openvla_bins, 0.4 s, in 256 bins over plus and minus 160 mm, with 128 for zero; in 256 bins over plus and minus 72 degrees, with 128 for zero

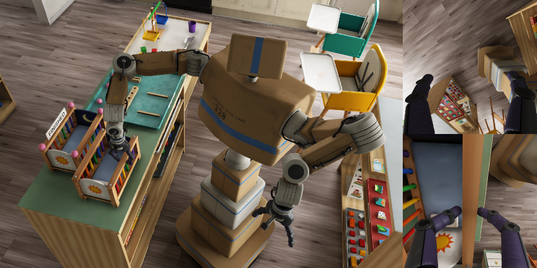R -353 120 1562, -2 65 76, 97 20 -14, 25, tips 0 -22 145, 0 20 145. L 236 313 1144, -3 65 76, -72 -54 43, 126, tips 0 75 146, 0 -74 147. Base. Camera 1439, 4 -65 -76

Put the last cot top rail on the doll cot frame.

128 119 117 128 128 128 46 128 127 128 128 128 127 128 128 128 128 128 128 255 128 128 128 128 128 128 128 128 128
